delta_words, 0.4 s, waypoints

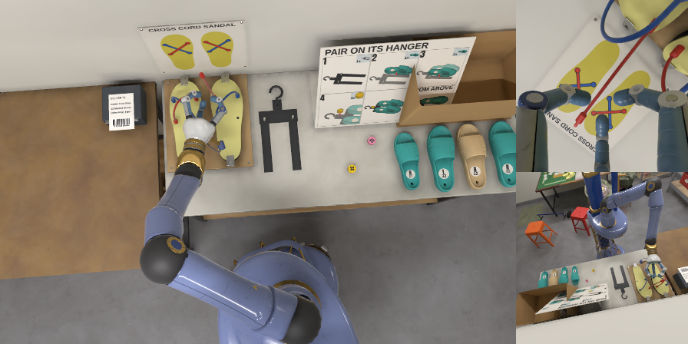R -155 1223 434, 13 23 96, -97 23 8, 32, tips 0 -24 133, 21 12 132, -21 12 133. Base. Camera 2160, -1 98 18, 100 1 0

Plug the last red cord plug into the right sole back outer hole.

R left 8 up 29 away 32 tipaway 10 ccw 2 tipleft 6t500500500i500500500m499500500 B500500500
